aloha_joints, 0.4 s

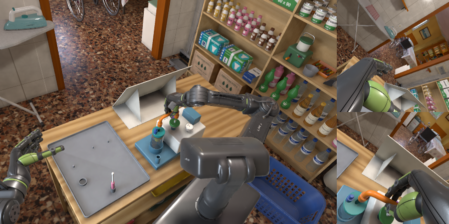R joints 123 84 -108 132 67 -81 65, 406 -345 262, 4 -1 -100, 96 -27 4, 8, tips 16 35 124, 25 56 126, 6 58 125, -10 43 56, -22 42 51. L joints 43 58 -16 117 93 -47 92, 483 161 433, 7 -100 0, -97 -7 25, 96, tips 15 12 123, 21 -106 124, 4 -106 125, -13 -107 122, -28 -104 102. Torso joints 475. Base. Camera -7 330 1060, 38 -60 -71, -75 -65 15
[0.746, 1.013, -0.274, 2.047, 1.630, -0.820, 1.599, 1.00, 0.015, 0.012, 0.123, 0.021, -0.106, 0.124, 0.004, -0.106, 0.125, -0.013, -0.107, 0.122, -0.028, -0.104, 0.102, 2.140, 1.472, -1.883, 2.312, 1.166, -1.409, 1.129, 0.08, 0.016, 0.035, 0.124, 0.025, 0.056, 0.126, 0.006, 0.058, 0.125, -0.010, 0.043, 0.056, -0.022, 0.042, 0.051, 0.475, 0.000, 0.000, 0.000]

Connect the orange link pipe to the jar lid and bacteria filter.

[0.746, 1.013, -0.274, 2.046, 1.630, -0.820, 1.599, 1.00, 0.015, 0.012, 0.123, 0.021, -0.106, 0.124, 0.004, -0.106, 0.125, -0.013, -0.107, 0.122, -0.028, -0.104, 0.102, 2.117, 1.478, -1.894, 2.324, 1.136, -1.390, 1.143, 0.00, 0.020, 0.055, 0.117, 0.021, 0.044, 0.122, 0.006, 0.050, 0.121, -0.010, 0.043, 0.056, -0.021, 0.042, 0.051, 0.475, 0.000, 0.000, 0.000]
